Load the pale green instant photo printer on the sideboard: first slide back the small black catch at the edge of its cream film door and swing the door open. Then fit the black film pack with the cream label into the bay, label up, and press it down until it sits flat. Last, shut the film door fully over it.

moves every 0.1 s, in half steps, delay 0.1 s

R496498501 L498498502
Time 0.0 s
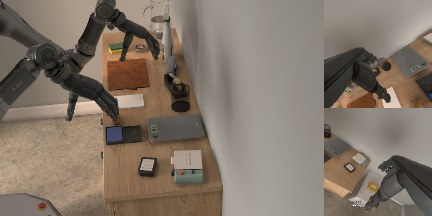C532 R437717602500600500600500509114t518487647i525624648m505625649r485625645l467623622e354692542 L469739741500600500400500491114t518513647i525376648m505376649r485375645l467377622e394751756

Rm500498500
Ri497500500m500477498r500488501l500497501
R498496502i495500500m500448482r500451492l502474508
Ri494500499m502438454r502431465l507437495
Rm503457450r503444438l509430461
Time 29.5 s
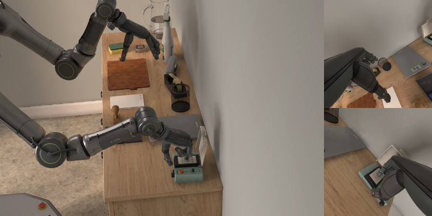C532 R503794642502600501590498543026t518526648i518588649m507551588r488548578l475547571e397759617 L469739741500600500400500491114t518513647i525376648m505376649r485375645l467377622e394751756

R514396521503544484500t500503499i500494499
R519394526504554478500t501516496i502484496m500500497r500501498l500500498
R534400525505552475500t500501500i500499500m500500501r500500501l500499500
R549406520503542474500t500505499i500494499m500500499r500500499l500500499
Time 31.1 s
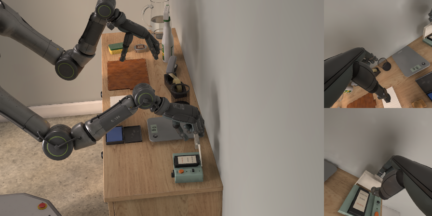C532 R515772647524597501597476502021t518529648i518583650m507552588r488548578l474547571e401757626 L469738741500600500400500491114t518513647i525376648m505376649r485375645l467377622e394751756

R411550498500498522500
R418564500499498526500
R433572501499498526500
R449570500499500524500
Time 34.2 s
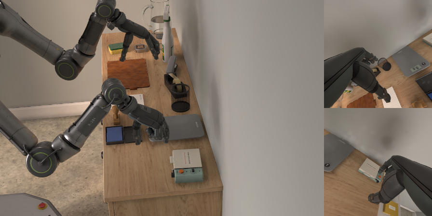C532 R480770640500600500600500503054t518507648i518605649m507552589r488548578l474547571e389765613 L469739741500600500400500491114t518513647i525376648m505376649r485375645l467377622e394751756

hold
hold
hold
hold
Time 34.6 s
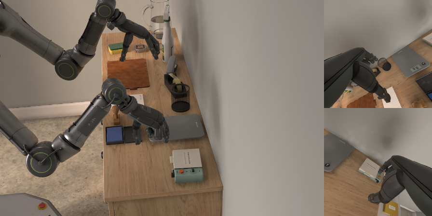C532 R480770640500600500600500503054t518507648i518605649m507552589r488548578l474547571e390765613 L469738741500600500400500491114t518513647i525376648m505376649r485375645l467377622e394751756

hold
hold
hold
hold
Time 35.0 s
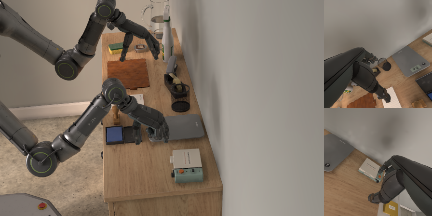C532 R480770640500600500600500503054t518507648i518605649m507552589r488548578l474547571e390765613 L469739741500600500400500491114t518513647i525376648m505376649r485375645l467377622e394751756

done
